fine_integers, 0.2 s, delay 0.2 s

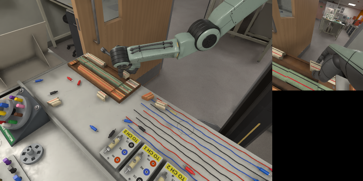R 608 269 59, 33 -7 -94, -20 -98 0, 16, tips 20 32 148, 20 80 150, 9 54 76, -13 52 68. Base. Camera 235 853 637, 32 -62 -72, -87 -48 3
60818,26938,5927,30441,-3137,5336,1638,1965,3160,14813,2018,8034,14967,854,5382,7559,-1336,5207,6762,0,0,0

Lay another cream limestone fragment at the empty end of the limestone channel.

60621,27023,3875,30504,-3150,5076,136,2079,4752,14419,2211,6623,14592,856,5343,7580,-1335,5216,6765,9,0,-2
